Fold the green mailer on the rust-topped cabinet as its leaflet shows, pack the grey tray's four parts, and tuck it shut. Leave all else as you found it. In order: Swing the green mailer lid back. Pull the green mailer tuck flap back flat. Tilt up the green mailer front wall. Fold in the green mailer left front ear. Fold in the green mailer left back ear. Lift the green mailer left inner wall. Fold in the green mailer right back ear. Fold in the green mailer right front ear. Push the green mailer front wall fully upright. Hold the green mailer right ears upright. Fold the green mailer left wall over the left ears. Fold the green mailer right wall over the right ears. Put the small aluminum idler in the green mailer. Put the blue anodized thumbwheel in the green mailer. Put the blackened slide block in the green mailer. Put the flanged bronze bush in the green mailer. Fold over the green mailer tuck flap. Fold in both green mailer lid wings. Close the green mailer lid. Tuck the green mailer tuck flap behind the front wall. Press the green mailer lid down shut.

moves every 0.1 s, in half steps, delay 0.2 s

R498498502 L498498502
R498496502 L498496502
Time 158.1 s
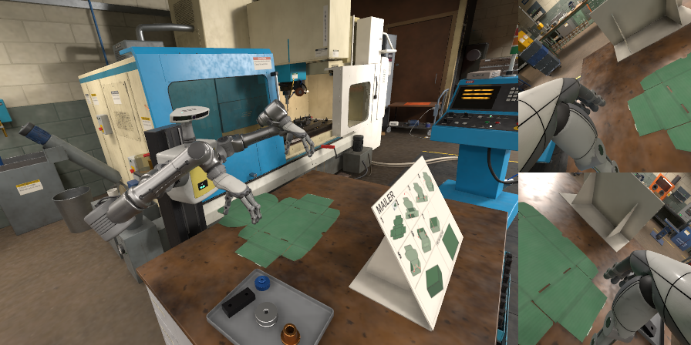C521 R474602426500600500588500453104t509490633i525612635m507613635r489613631e379586406 L536586528500600500412500547104t509510633i525388635m507387635r489387631e529571621

R498490502e504494500 L500492502e500496498
R500482502e504486500 L500484504e500488500
R500474502e504480500 L498476504e502478500
R498468504e504472500 L498468504e502470498
R498462504e504464500 L498462502e502466498
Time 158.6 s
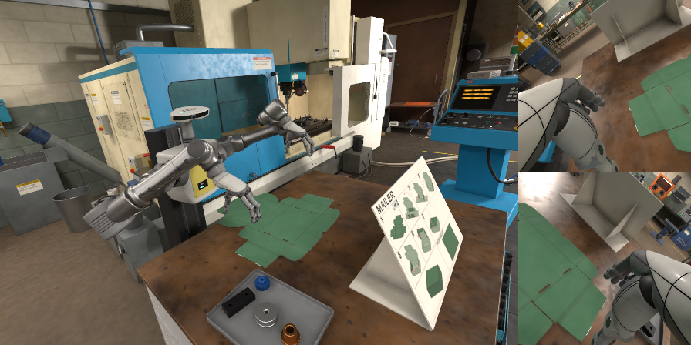C521 R474601426500600500588500453104t509490633i525612635m507613635r489613631e379584406 L536584528500600500412500547104t509510633i525388635m507387635r489387631e529569621

R498456502e504460500 L498456502e500460498
R500448502e508458500 L500448502e500456496
R498444502e508456500 L500444502e500454496
R498450502e506458500 L498450502e500458496
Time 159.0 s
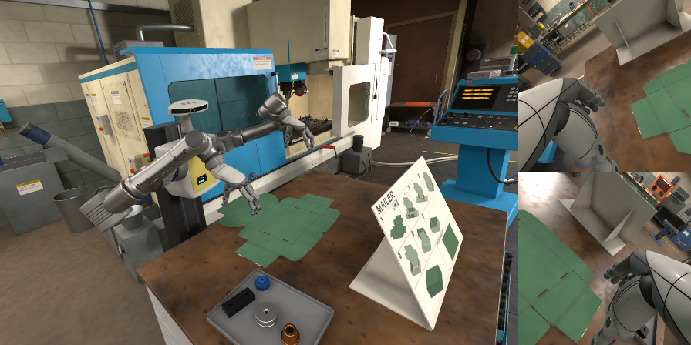C521 R474593426500600500588500453104t509490633i525612635m507613635r489613631e379576406 L536577528500600500412500547104t509510633i525388635m507387635r489387631e529561621

R498458502e504464500 L498460504e502464498
R500458502e506462500 L498460504e502464498
R500454502e506458500 L498456502e502458498
R498450502e504456500 L498452502e500456498
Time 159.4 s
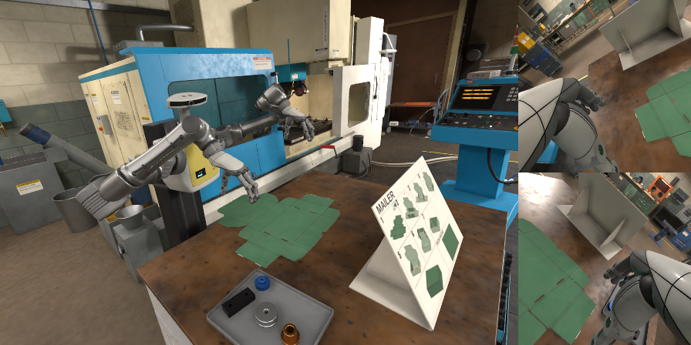C521 R474583426500600500588500453104t509490633i525612635m507613635r489613631e379567406 L536567528500600500412500547104t509510633i525388635m507387635r489387631e529552621

R498458504e504462500 L498456502e500462498
R498464504e504468500 L498464504e502468498
R500462502e504466500 L500462502e502464498
R500458502e504460500 L500458502e502460498
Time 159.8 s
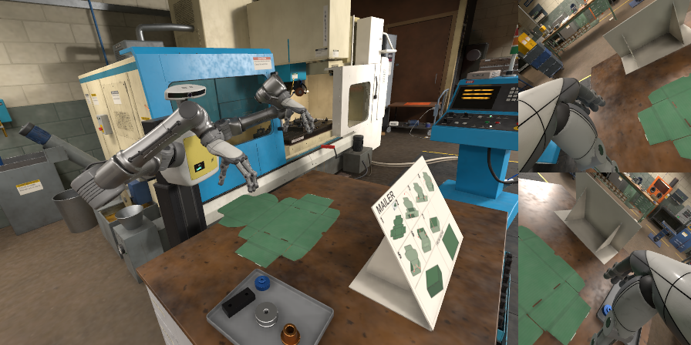C521 R474574426500600500588500453104t509490633i525612635m507613635r489613631e379558406 L536557528500600500412500547104t509510633i525388635m507387635r489387631e529543621

R498454502e504458500 L498454504e500458498
R498454504e506462500 L498456504e500462498
R498458504e506466500 L498460502e500466498
R500468502e504472500 L498468502e502472498
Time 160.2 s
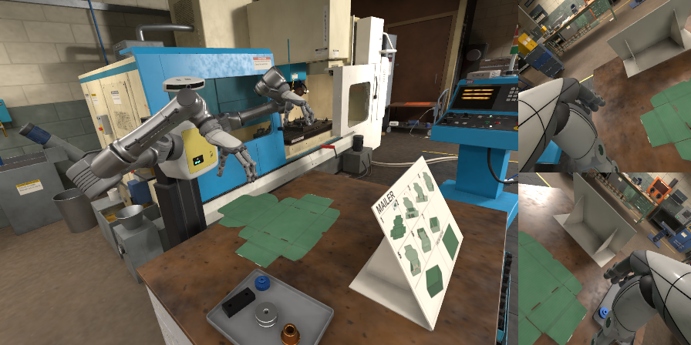C521 R474566426500600500588500453104t509490633i525612635m507613635r489613631e379550406 L536549528500600500412500547104t509510633i525388635m507387635r489387631e529534621

R498466502e504470500 L500466502e502470498
R498462502e504466500 L500462502e502466498
R498458502e504462500 L498458504e502462498
R498454502e506460500 L496456504e502460498
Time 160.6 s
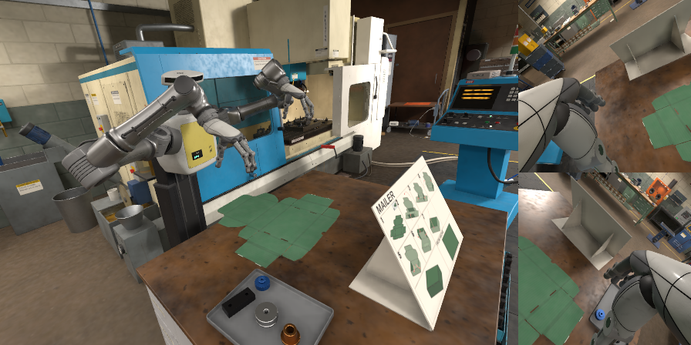C521 R474558426500600500588500453104t509490633i525612635m507613635r489613631e379543406 L536542528500600500412500547104t509510633i525388635m507387635r489387631e529527621

R498450504e506456500 L498452504e500456498
R500458504e506460500 L498458504e500462498
R500462502e506466500 L500462504e502466498
R498458502e506464500 L500460502e502462498
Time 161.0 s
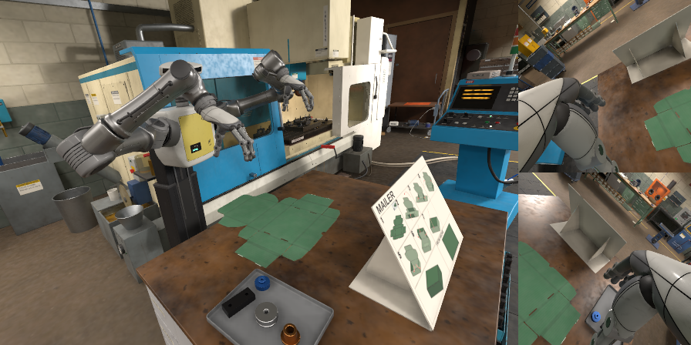C521 R474549426500600500588500453104t509490633i525612635m507613635r489613631e379533406 L536533528500600500412500547104t509510633i525388635m507387635r489387631e529518621

R498454502e504458500 L498454502e502458498
R498452504e504456500 L496452504e500456498
R498456504e506460500 L498456504e500460498
R498458504e506464500 L500460502e502464498
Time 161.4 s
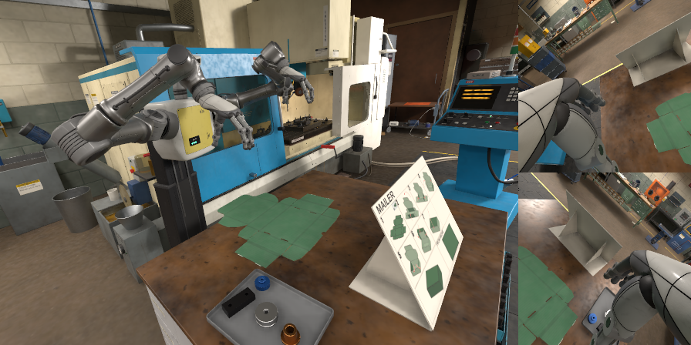C521 R474541426500600500588500453104t509490633i525612635m507613635r489613631e379525406 L536524528500600500412500547104t509510633i525388635m507387635r489387631e529510621

R500458502e506462500 L500458502e502462496
R500454502e506458500 L498454502e502460498
R498454502e504458500 L498454504e500458498
R496456504e504462500 L498458504e500462498
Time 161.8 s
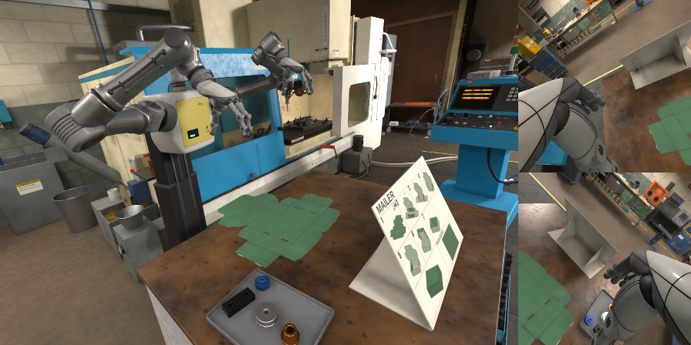C521 R474532426500600500588500453104t509490633i525612635m507613635r489613631e379516406 L536515528500600500412500547104t509510633i525388635m507387635r489387631e529501621

R498462504e506468500 L498464504e502468498
R498462504e506466500 L498464504e502466498
R500464502e504464500 L498464502e502464498
R498468502e502466500 L498468502e502468500
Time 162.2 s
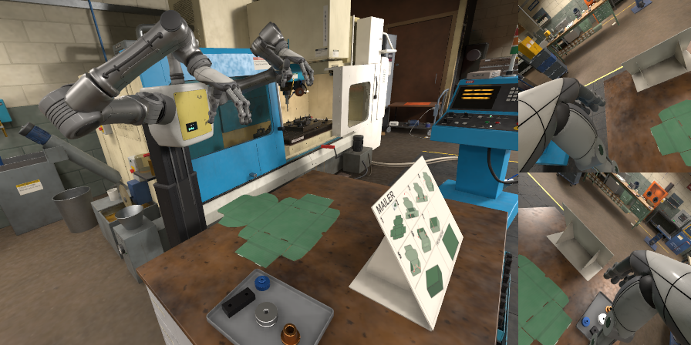C521 R474523426500600500588500453104t509490633i525612635m507613635r489613631e379508406 L536507528500600500412500547104t509510633i525388635m507387635r489387631e529492621

R498476504e504476500 L498476504e502478498
R498484504e504488500 L498484504e502488498
hold
hold
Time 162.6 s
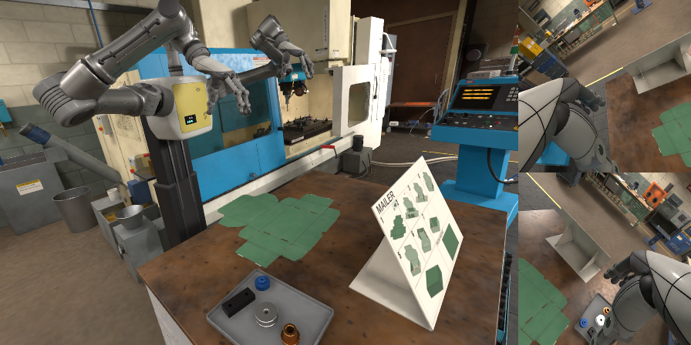C521 R474517426500600500588500453104t509490633i525612635m507613635r489613631e378500406 L536501528500600500412500547104t509510633i525388635m507387635r489387631e529485621

hold
hold
hold
hold
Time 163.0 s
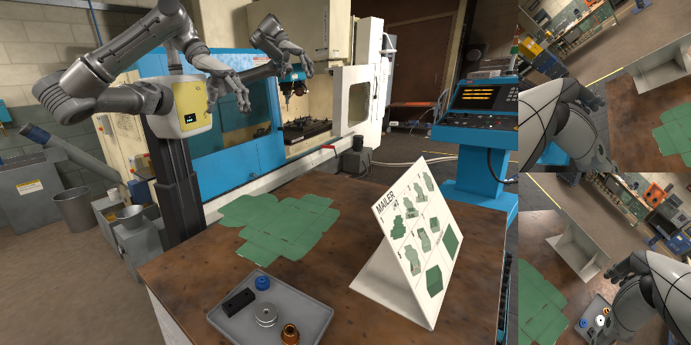C521 R475517426500600500588500453104t509490633i525612635m507613635r489613631e379500406 L536500528500600500412500547104t509510633i525388635m507387635r489387631e529485621

B499494504
B496482510
B493468518
B491456524
B491448529
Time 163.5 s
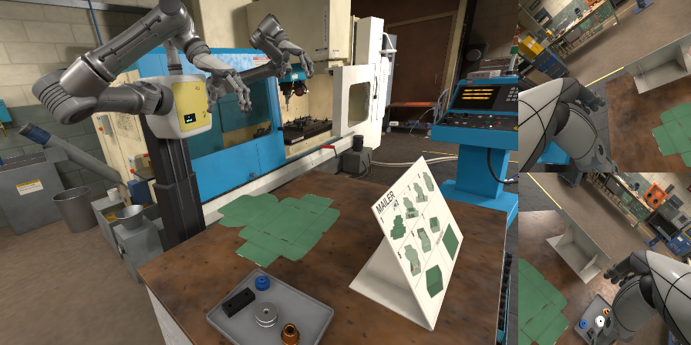C521 R475516426500600500589500454104t509490633i525612635m507613635r489613631e378500403 L536500529500600500411500546104t509510633i525388635m507387635r489387631e527485621

B490444531
B490444531
B490449528
B492458524
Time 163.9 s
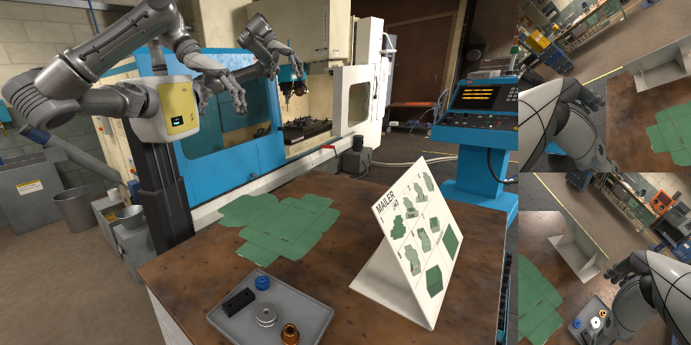C521 R471516415500600500592500461104t509490633i525612635m507613635r489613631e378500386 L523500522500600500408500539104t509510633i525388635m507387635r489387631e509484615

B494470517
B497484509
hold
hold
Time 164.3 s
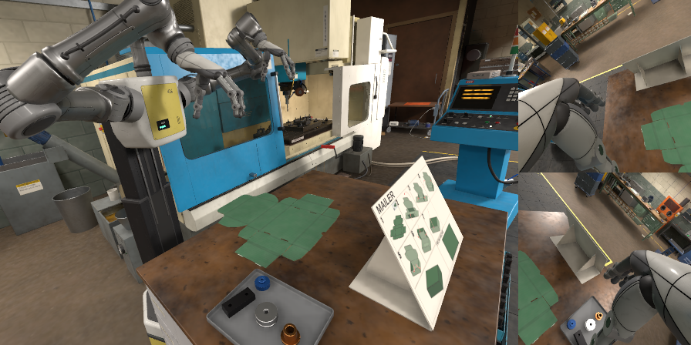C521 R471517406500600500595500468104t509490633i525612635m507613635r489613631e380500372 L515500517500600500405500532104t509510633i525388635m507387635r489387631e493485609

hold
hold
hold
R494498498 L494498498i500499500
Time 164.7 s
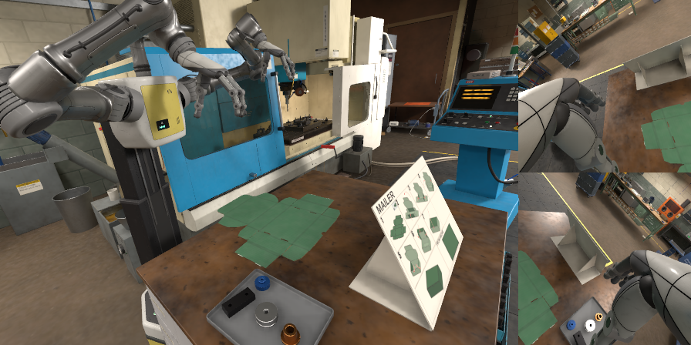C521 R472516407500600500595500468104t509490633i525612635m507613635r489613631e380500371 L515500518500600500405500532104t509510633i525388635m507387635r489387631e493485609

Lt502485504i501493497m500495500r500499500
Lt507453504i502476488m500485497r499490497
Lt514419491i503465478m499469492r497482493
Lt518409470i503466473m498461483r494467482
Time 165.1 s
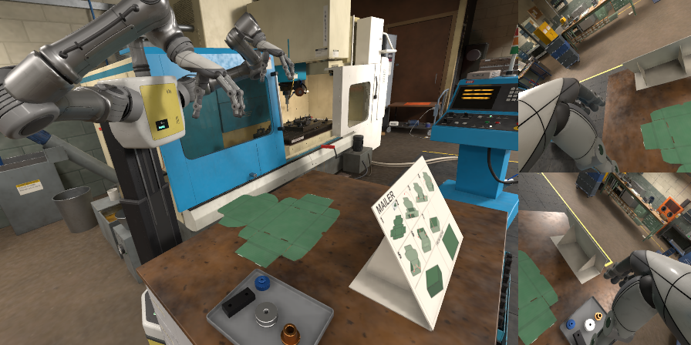C521 R471516406500600500595500468104t509490633i525612635m507613635r489613631e380500371 L514500517500600500405500532104t509509633i525387635m507387635r489387631e493485608

Lt514434465m498467479r494474483
Lt508466475m499486489r496485489
Lt503488488m500492492r498490491
hold
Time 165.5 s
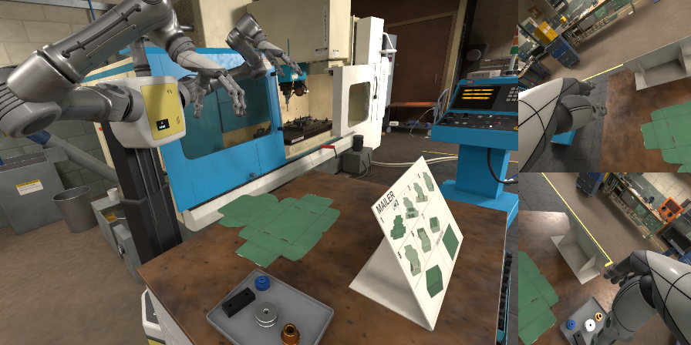C521 R471516407500600500595500468104t509490633i525612635m507613635r489613631e380500371 L515500518500600500405500532045t527408613i528350611m505343619r483354615e493485609

Lr500496495
R500502508502500500500
R502508516510500502500
R504516530520502502500e514512502
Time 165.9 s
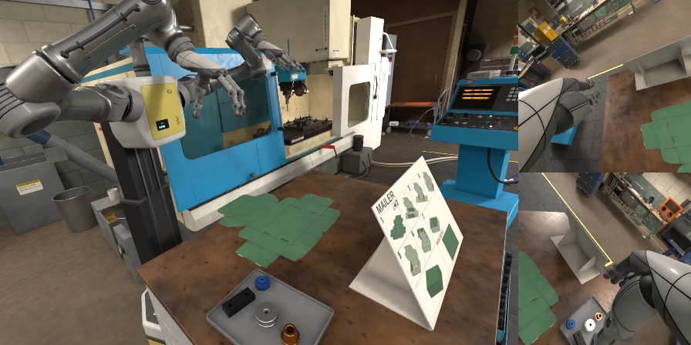C521 R471516407500600500595500468104t509490633i525612635m507613635r489613631e380500371 L515500518500600500405500532038t530396601i528349609m505335611r481344606e493485609

R508522544530506504500e518516502 L498498502
R508528558540508508500e520522502
R510532570552510512500e526530504
R511532582562516516500e528538504
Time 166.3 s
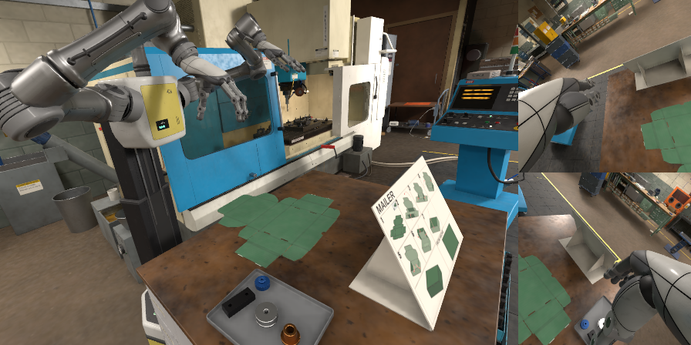C521 R472520413498599513594506467104t509490633i525612635m507613635r489613631e382502371 L515500518500600500405500532038t530396601i528349609m505335611r481344605e493485609

R513530592572522522500e530542506
R515526596580526529500e530548508
R519516596586532537500e532554510
R523508594594538549500e536558514
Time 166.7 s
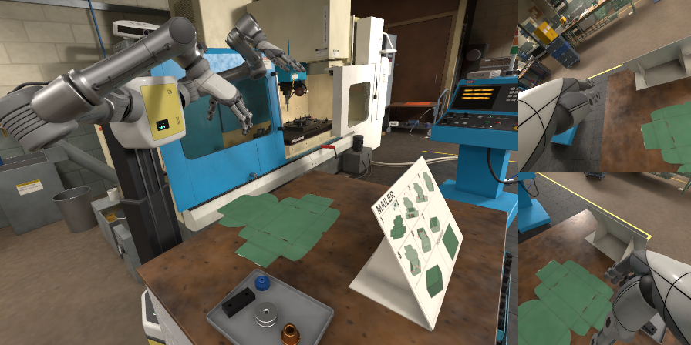C521 R474526431490584554588533465104t509490633i525612635m506613635r489613631e387508372 L515500518500600500405500532038t530396601i528349609m505335611r481344605e493485608

R535502586600544563500e538566518
R548500572602550575500e532570520
R562506554603554589500e532574524
R578516537605554603500e532580530
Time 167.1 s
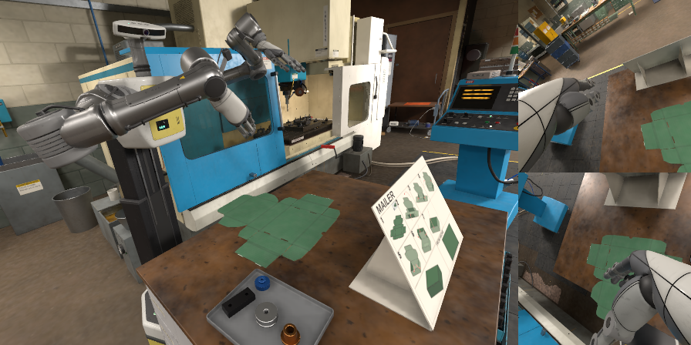C521 R480526451491529595560578482104t509490633i525612635m506613635r489613631e393519374 L515500518500600500405500532038t530396601i528349609m505335611r481344605e493485609

R592536517605554617500e530584534
R600564501605552627500e526584538
R602588491603550635500e524574538
R596592485595546637500e524550532
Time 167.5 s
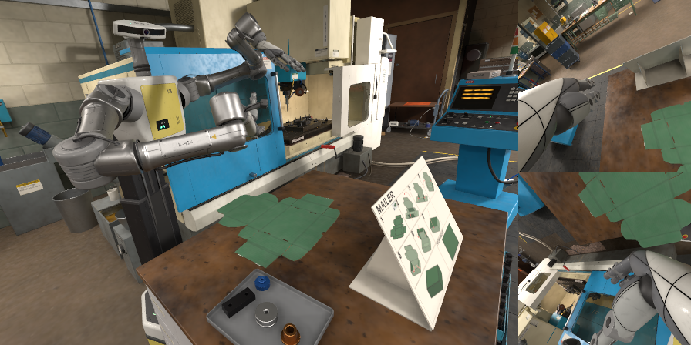C521 R498527459534465587495592539104t509490633i525612635m506613635r489613631e399535380 L515500518500600500405500532038t530396601i528349609m505335611r481344605e493485609

R584576483587540633500e524518518
R572544478579538625500e528482504
R566510466575540620500e528444490
R560476450571546614500e524414480
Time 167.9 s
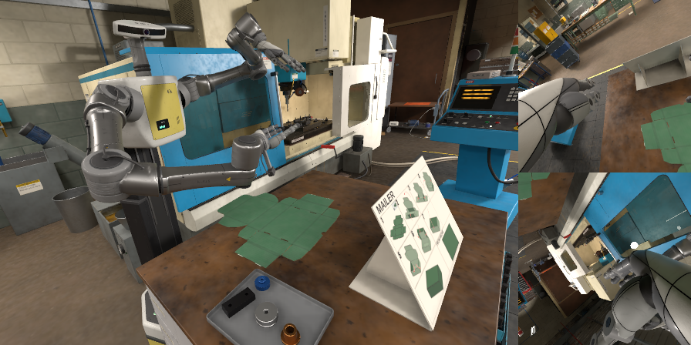C521 R521545455588482544459516590104t509490633i525612635m506613635r489613631e404545385 L515500518500600500405500532038t530396601i528349609m505335611r481344605e493485609

R550454436567554608500e518390474
R534442428559560598500e508376474
R508442428553562592500e498378478
R480456436547560588500e492384484
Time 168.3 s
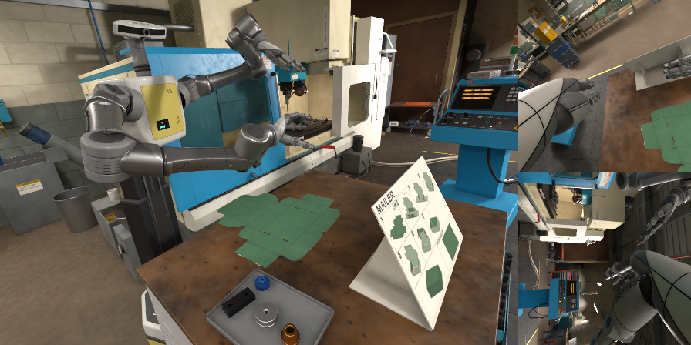C521 R535545444588543521505448585104t509490633i525612635m506613635r489613631e408529382 L515500518500600500405500532038t530396601i528349609m505335611r481344605e493485609

R464478442539558582500e488402490
R456518456526550576500e500434500
R458574472504530568500e520482510
R468616490484502554500e540532518 Le502508494
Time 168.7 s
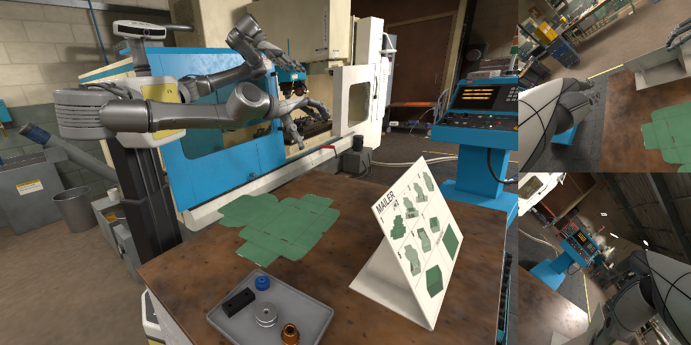C521 R532539430552584513571449548104t509490633i525612635m506613635r489613631e406506378 L515500518500600500405500532038t530396601i528349609m505335611r481344605e493484609

R478628506478480540500e546566524
R480620516482470528500e544572526
R476608522488466522500e534574526
R472592526492468518500e530568526
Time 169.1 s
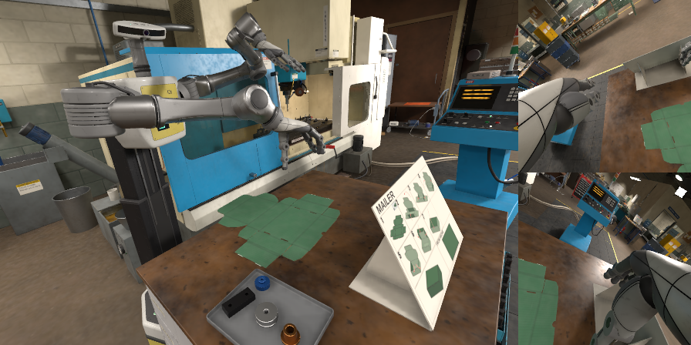C521 R524561426516599505588483544104t509490633i525612635m506613635r489613631e411509380 L515500518500600500405500532038t530396601i528349609m505335611r481344605e493485608

R470582528496470516500e526560526
R472572528498472514500e524554526
R476560526500474512500e520552526
R478548524502478508500e516542522
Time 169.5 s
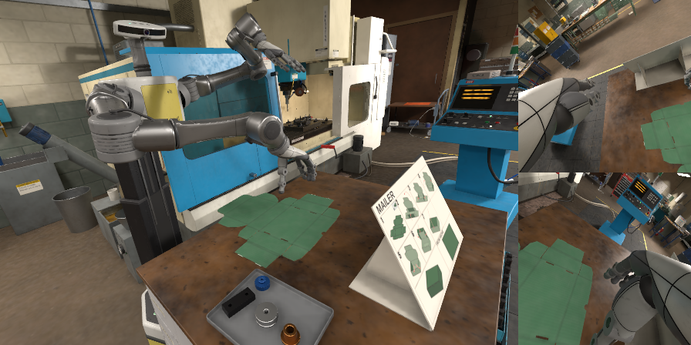C521 R519580430502600501578497562104t509490633i525612635m506613635r489613631e416523385 L515500518500600500405500532038t530396601i528349609m505335611r481344605e493485609

R480536520502482506500e512532518
R484526514502488504500
R488514510502492502500
R494506504
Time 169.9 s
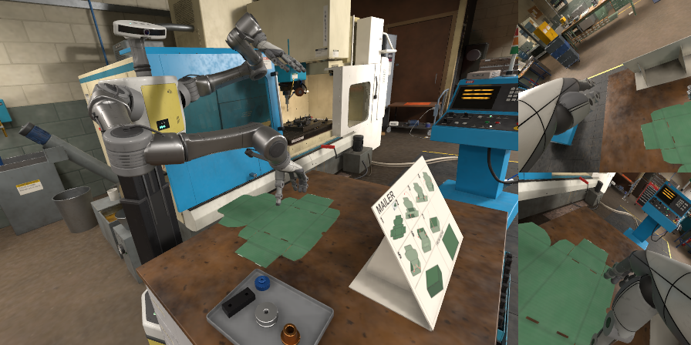C521 R514593435494600502565503576104t509490633i525612635m506613635r489613631e418532389 L515500518500600500405500532038t530396601i528349609m505335611r481344605e493485608

R496500502
hold
hold
hold
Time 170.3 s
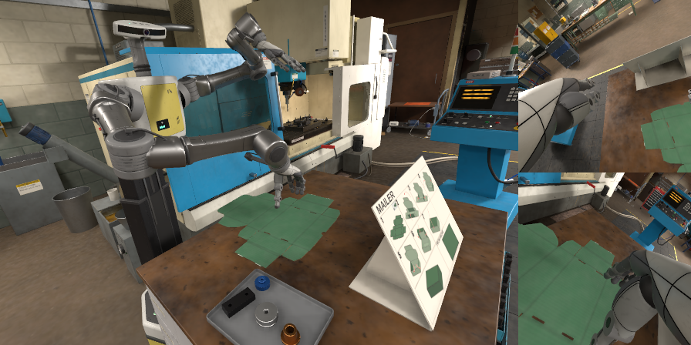C521 R512595436493600502562502578104t509490633i525612635m506613635r489613631e418533389 L515500518500600500405500532038t530396601i528349609m505335611r481344605e493485609

hold
hold
R496496502
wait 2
L496504504500502500500
R498506502t501503501i500496501m500496500r500496500 L494538518498516500500
R498514502t501505501i500495501m500495500r500495500 L492576532494530498500
